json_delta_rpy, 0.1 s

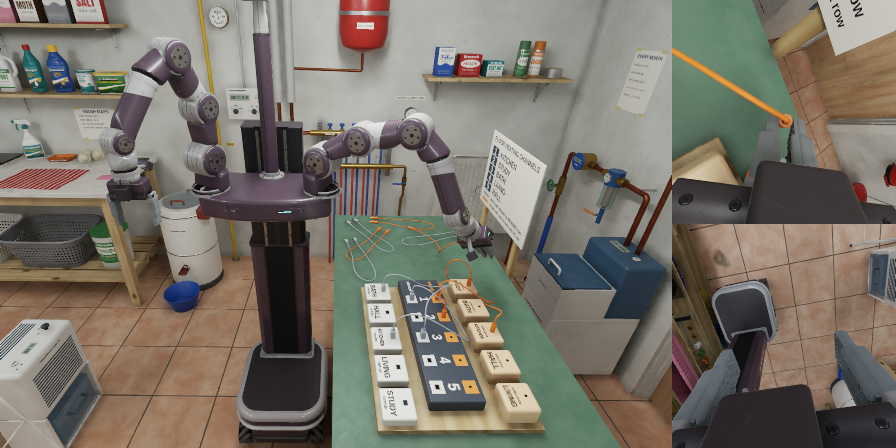R 285 -323 319, 0 0 -100, 0 -100 0, 94. L 192 731 162, -25 66 -71, 54 71 46, 12. Base. Camera 1214 227 823, -88 1 -48, 0 100 1

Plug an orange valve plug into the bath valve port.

{"left": {"position": {"x": 15.9, "y": -6.4, "z": -0.3}, "rotation": {"roll": -1.6, "pitch": 2.9, "yaw": -6.6}, "grip": 0.00}}
